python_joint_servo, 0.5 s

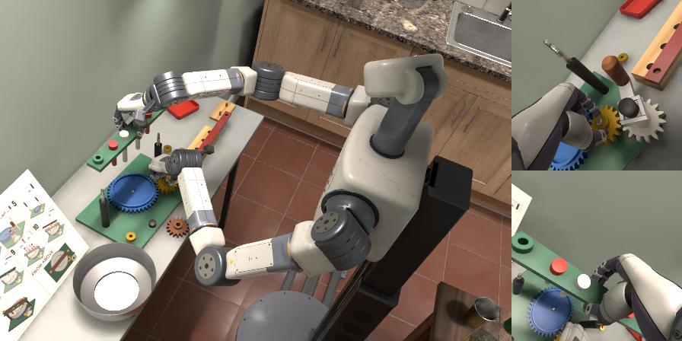R joints 82 4 -70 70 40 -88 62, 679 47 307, 3 -1 -100, 100 -6 3, 35, tips 16 21 124, 24 72 125, 8 72 125, -10 43 56, -22 42 51. L joints 40 8 -51 80 20 -67 26, 606 -30 60, 0 0 -100, -91 41 0, 12, tips 16 -28 124, 16 -65 125, 6 -45 63, -10 -43 56, -22 -42 51. Torso joints 765. Base. Camera 154 828 1227, 14 -66 -74, -91 -38 17
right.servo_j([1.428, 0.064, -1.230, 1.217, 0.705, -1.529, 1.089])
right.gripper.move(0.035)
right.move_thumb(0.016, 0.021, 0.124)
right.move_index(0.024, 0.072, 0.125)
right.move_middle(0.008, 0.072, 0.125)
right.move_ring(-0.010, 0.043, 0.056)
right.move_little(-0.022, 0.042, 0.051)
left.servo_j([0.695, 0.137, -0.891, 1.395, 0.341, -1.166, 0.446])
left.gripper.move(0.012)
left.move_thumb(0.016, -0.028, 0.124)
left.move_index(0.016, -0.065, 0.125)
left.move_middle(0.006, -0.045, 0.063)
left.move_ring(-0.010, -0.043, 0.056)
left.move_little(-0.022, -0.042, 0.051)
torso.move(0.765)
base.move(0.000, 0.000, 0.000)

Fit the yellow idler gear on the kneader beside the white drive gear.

right.servo_j([1.430, 0.065, -1.229, 1.219, 0.706, -1.532, 1.089])
right.gripper.move(0.020)
right.move_thumb(0.021, 0.065, 0.106)
right.move_index(0.021, 0.048, 0.117)
right.move_middle(0.006, 0.050, 0.116)
right.move_ring(-0.011, 0.043, 0.056)
right.move_little(-0.021, 0.041, 0.051)
left.servo_j([0.688, 0.134, -0.893, 1.384, 0.333, -1.151, 0.447])
left.gripper.move(0.000)
left.move_thumb(0.016, -0.042, 0.120)
left.move_index(0.018, -0.052, 0.121)
left.move_little(-0.021, -0.042, 0.051)
